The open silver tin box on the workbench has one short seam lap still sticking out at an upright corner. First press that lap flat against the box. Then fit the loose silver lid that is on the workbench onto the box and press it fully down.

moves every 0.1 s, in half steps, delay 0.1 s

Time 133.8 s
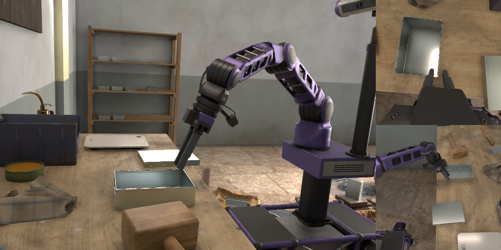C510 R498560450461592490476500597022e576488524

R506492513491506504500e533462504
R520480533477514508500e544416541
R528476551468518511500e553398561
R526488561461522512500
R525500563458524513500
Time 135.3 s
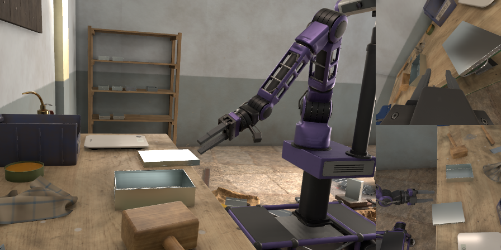C510 R513558492421539453509583555038e612462529

R509514562458524515500
R506516559458522513500
R502526552460520514500
R495538542464520513500
R490548531469518510500
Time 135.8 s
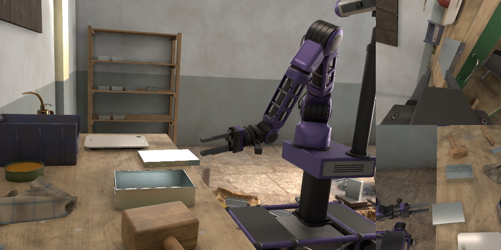C510 R514564507408512462505598518038e602478516

R486546522476514509500
R490534516483508506500
R494518507490504502500
R497506504
R500502500
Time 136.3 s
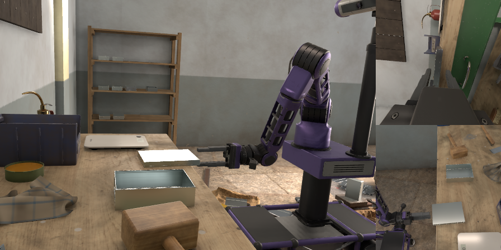C510 R512573512405501470501600500038e594491510

hold
hold
R492498497
R481498493e501502497
R479498492
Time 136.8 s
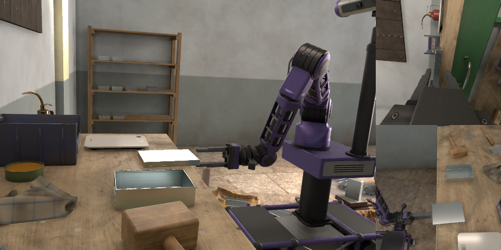C510 R510573511405501470501600500038e594491510

R481498493
R489498496
R496498497500498500500
hold
R498500501500500500462
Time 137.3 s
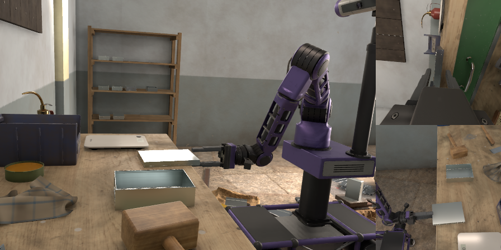C510 R507572510405501469501600500038e593491510

hold
hold
hold
hold
hold
R501490502
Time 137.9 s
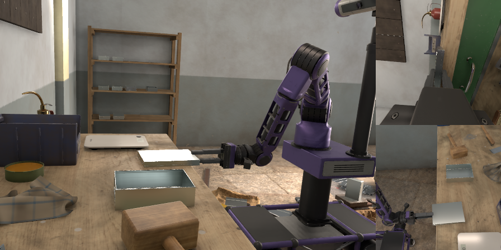C510 R507572510405500469500600500017e593491510

R500472500
R489450496
R480438490
R474440473501500502500
R473450453502502504500e528468513
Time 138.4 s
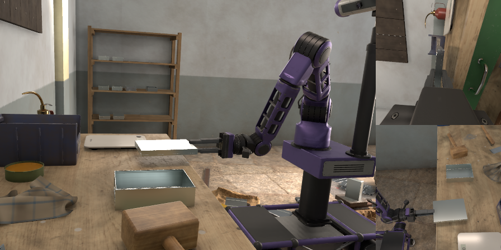C510 R503560507405501469501600501017e597479517

R486470432e531490495
R500490420502502504500e529506482
R507500415502502504500e527514477
R508502414502502504500e524516476
R508500413e522518476
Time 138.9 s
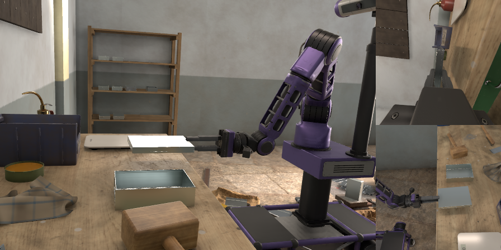C510 R503556486404499472499600502017e605480513

R507500415501502502500e520520477
R507500415504502503500e519524475
R508500414504502503500
R508502413502502504500
R507500415502502504500
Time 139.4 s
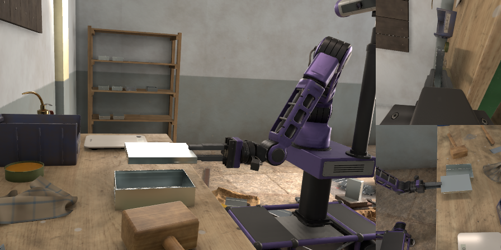C510 R505556463403498474497600504017e609486506

R507500415
R507500415501502502500
R506500418502502504500
R507500421e507540477
R507500439503500501500
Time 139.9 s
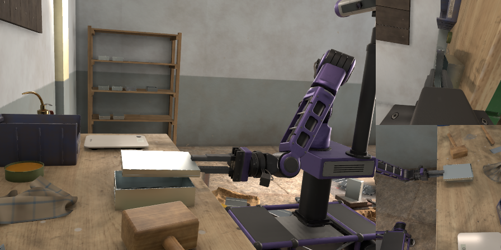C510 R506556440403497476495600506017e611496500

R505500458
R500500480501500502500
hold
hold
hold
R503508501499500498507
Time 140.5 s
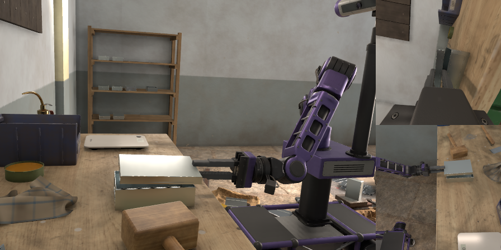C510 R507557434403497476495600507017e610499499

R503516501499498498500
R501518502
R501514502
R501510502
R499508503
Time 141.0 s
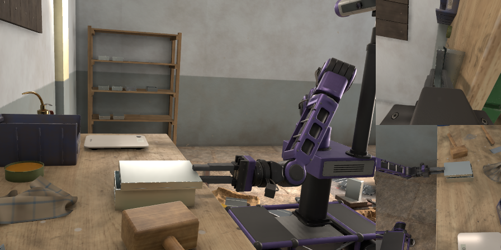C510 R507560435403497475495600506018e610501498

R496504506
R495502509
R496500506
R497500504499500498500
R495502504496500497500
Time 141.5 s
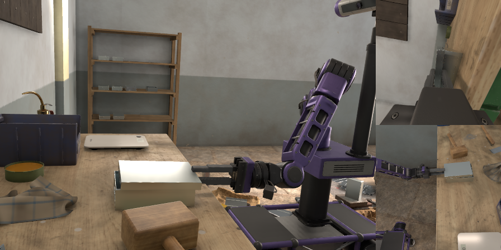C510 R506561436403497475495600506018e610501498

R495502504496500495500
R496502502494500496500
R496502502495500498500
R496502500497502499500
R496502500499502498500
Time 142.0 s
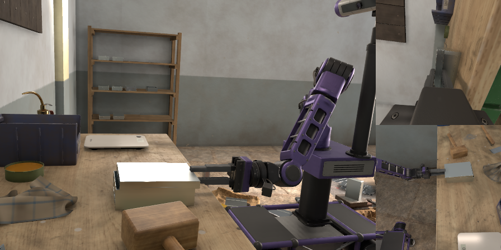C510 R505561437403498475498600502018e609501499

R495502498502500490500
R496502500506500480500
R496502500508502474500
R496502500510504473500
R495500498509504476500
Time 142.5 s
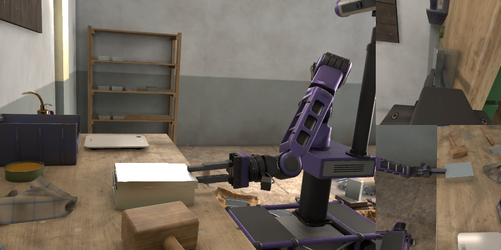C510 R504561436404512476512599505019e606494503

R496502500508502479500
R496504500506502480500
R496502500507504481500
R496500497507504486500
R496502497506504489500
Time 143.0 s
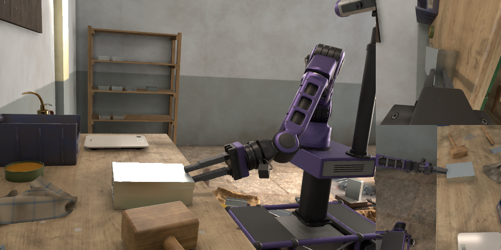C510 R503562436407531480530595511019e603489506

hold
R498500501501500497500
hold
hold
R500502500500500500516
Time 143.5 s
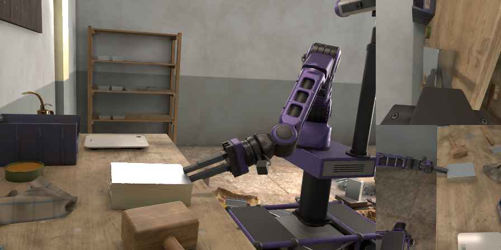C510 R503561436408535481533593512015e602489507

hold
hold
hold
hold
R510498502
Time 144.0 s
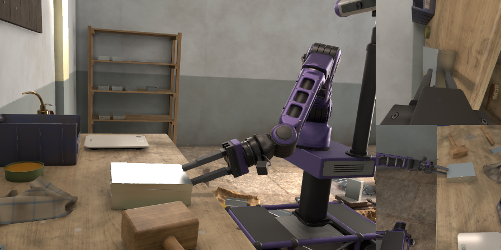C510 R503562436408535481533593512030e602489507

R520494504499498498500
R521474503501494493500
R512456501504490485470
R490448498506488480500
R464456495505486478500
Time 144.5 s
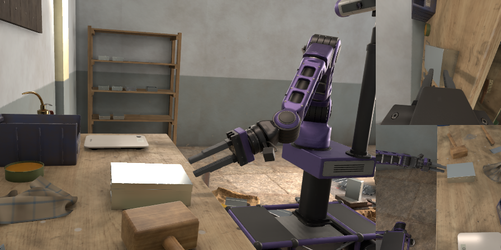C510 R505553436413544476541590517011e601480514

R436480490505484478500
R414500487504486480500
R405512487505486482500
R407512486503486483500
R411510489503486483500
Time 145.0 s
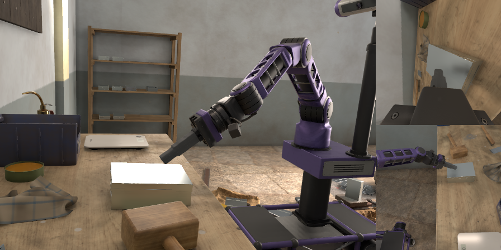C510 R484552433426559468554580526000e579488522

R419512487504488485500
R439514493502490490500
R465520496502494495500
R484520499
R495526498500498500500
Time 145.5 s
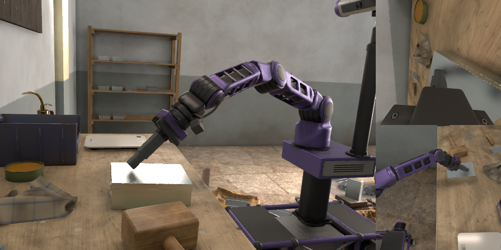C510 R470555432433566465558575531000e566506523

R500532500
R500534500
R502508499
R505490497
R524482495
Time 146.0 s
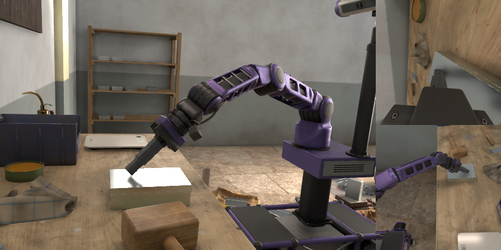C510 R469558432434566465558575531000e566506523

R544480490
R553494491e531450496
R549510490
R529520495
R509530500
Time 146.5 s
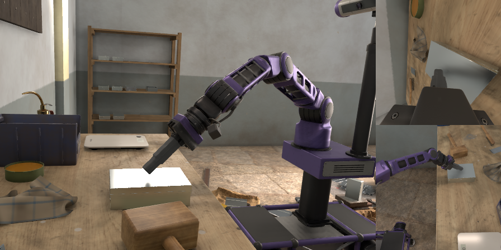C510 R481558429434566464558575531000e572497522

R502534499
R502542499
R502554499
R502564499
R502572499
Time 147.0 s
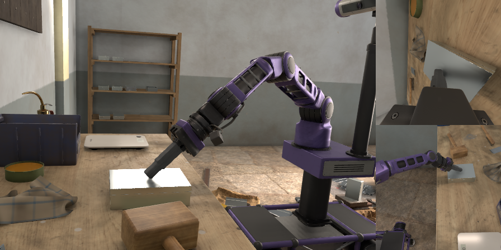C510 R481560429432563463556578529000e572497521

R503580501
R503580501
hold
hold
R502564499
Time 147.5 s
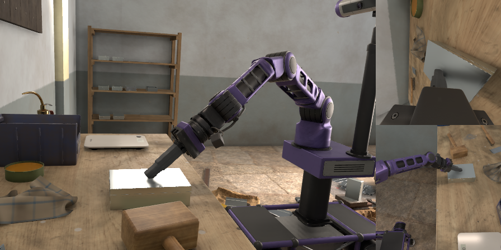C510 R481560429431562462554579529000e573496521

R502546499
R499516498
R499486498507502490540
R504456500504502494540
R514432502501500497540
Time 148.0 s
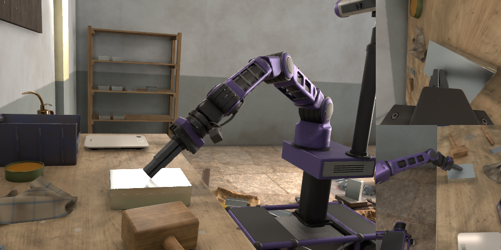C510 R481556429434566465558575531018e572496523

R538424511500500500532
R563434517e543418526
R576436520e553414528
R575444518e551426529
R556462516e537450522
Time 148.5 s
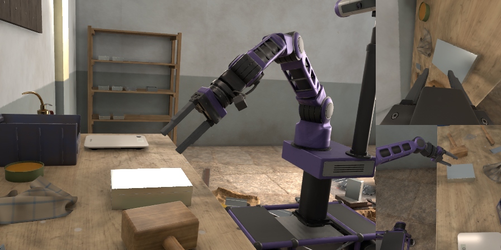C510 R497537433433566465558575531050e582476530

R537478509e525470515
R517490503e511486506
Re504496503
hold
hold
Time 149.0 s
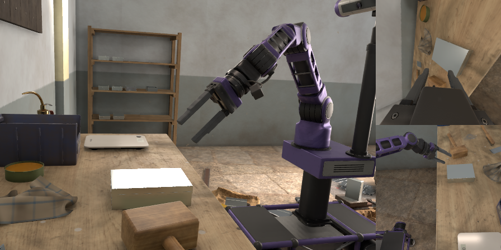C510 R502534435434566465558575531050e586472532

hold
hold
hold
hold
hold
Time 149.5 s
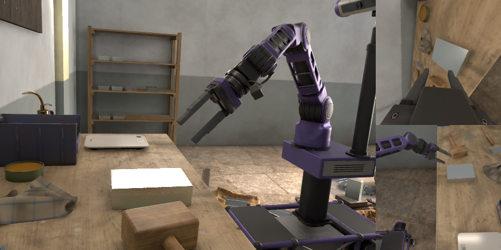C510 R502534435434566465558575531050e586472532

hold
hold
hold
hold
hold
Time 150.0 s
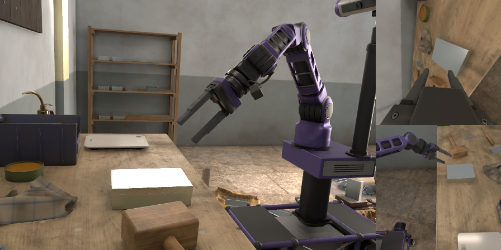C510 R502534435434566465558575531050e586472532

done
